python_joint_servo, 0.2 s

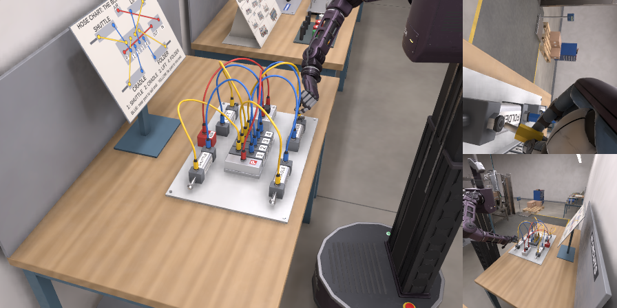R joints 50 57 -101 100 -16 18 2, 392 -103 960, 61 41 -68, -49 87 8, 1, tips 13 30 104, 13 50 105, 5 38 53, -8 36 47, -18 35 43. Torso joints 873. Base. Camera 553 1203 1839, 4 -77 -64, -100 -5 -1
arm.servo_j([0.870, 0.997, -1.764, 1.739, -0.279, 0.318, 0.038])
arm.gripper.move(0.001)
arm.move_thumb(0.013, 0.030, 0.104)
arm.move_index(0.013, 0.050, 0.105)
arm.move_middle(0.005, 0.038, 0.053)
arm.move_ring(-0.008, 0.036, 0.047)
arm.move_little(-0.018, 0.035, 0.043)
torso.move(0.873)
base.move(0.000, 0.000, 0.000)

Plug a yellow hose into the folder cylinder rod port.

arm.servo_j([0.855, 0.991, -1.754, 1.724, -0.276, 0.325, 0.027])
arm.gripper.move(0.000)
arm.move_thumb(0.017, 0.059, 0.089)
arm.move_index(0.019, 0.022, 0.090)
arm.move_ring(-0.008, 0.035, 0.048)
